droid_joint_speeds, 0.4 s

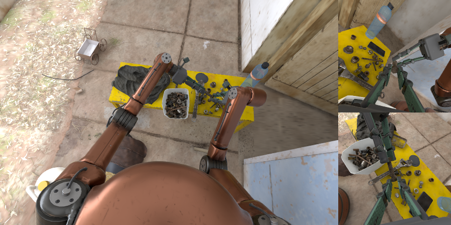R joints 42 -6 16 111 13 -111 112, 687 -186 613, 37 37 -85, 91 -35 24, 20. L joints 63 11 -13 63 85 -87 144, 712 -105 636, -23 -87 -43, -84 -4 53, 21. Torso joints 158. Camera 249 8 1421, 36 5 -93, 15 -99 0

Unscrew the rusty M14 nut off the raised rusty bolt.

[0.00, 0.00, 0.00, 0.00, 0.00, 0.00, 0.00, 1.00, 0.00, 0.00, 0.00, 0.00, 0.00, 0.00, 0.03, 0.87, 0.000]
